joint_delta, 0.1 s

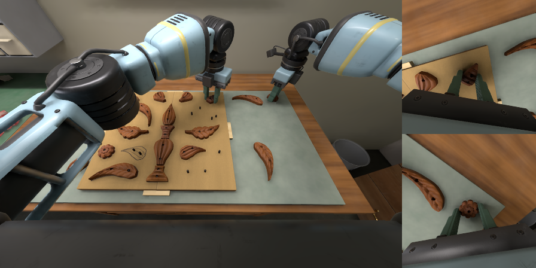R joints 132 33 -104 62 -80 84 -21, 661 -297 28, 0 0 -100, 74 -68 0, 42. L joints 125 -9 -89 38 90 -92 18, 633 -40 39, 0 0 -100, -49 -87 0, 30. Torso joints 296. Base. Head 0 55. Camera 219 0 386, 57 0 -82, 0 -100 0

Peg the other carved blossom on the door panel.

R499500500500500499500490 L500500500500500500500515 B500500500
